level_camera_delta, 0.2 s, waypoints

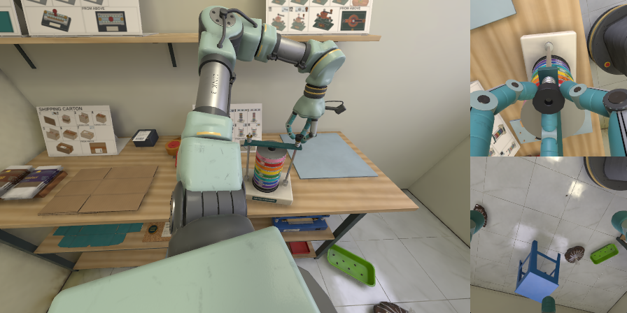R 393 326 -508, 1 100 0, 15 0 99, 140, tips 0 -79 146, 67 39 146, -68 39 147. L 237 321 481, 0 100 0, 26 0 -96, 27, tips 0 22 146, 18 -12 146, -19 -10 146. Base. Head 74 41. Camera 646, 0 66 76, 100 0 0

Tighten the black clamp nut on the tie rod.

R500500500500500500499t500500501i500500500m500500500 L500499499500568500485t500488495i485510491m516506492 B500500500 E499500
